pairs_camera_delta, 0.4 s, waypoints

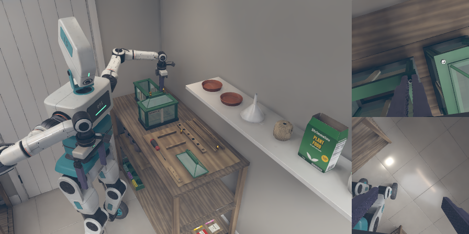R -331 231 1118, 0 83 56, -32 53 -79, 128. L -108 -209 2068, -4 84 54, 36 52 -78, 8. Base. Camera 1159, 0 -83 -56

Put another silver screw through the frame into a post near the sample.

R: position x=+0 y=+0 z=+0 | L: position x=-1 y=-1 z=+1 rotation rx=-2.0 ry=+43.3 rz=+28.3 grip=-7
